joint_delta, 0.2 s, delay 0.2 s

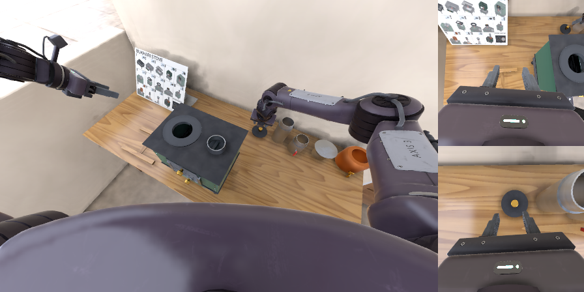R joints 81 26 -109 67 -55 -20 -29, 641 -201 123, 36 -14 -92, -35 -94 0, 51. L joints 113 87 -101 98 -65 17 73, 536 416 399, 51 -35 -79, -55 -83 1, 50. Torso joints 720. Base. Camera 123 5 754, 50 2 -87, 4 -100 0

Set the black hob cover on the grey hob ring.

R457468496424530491512500 L500501500500500500500500 B500500500
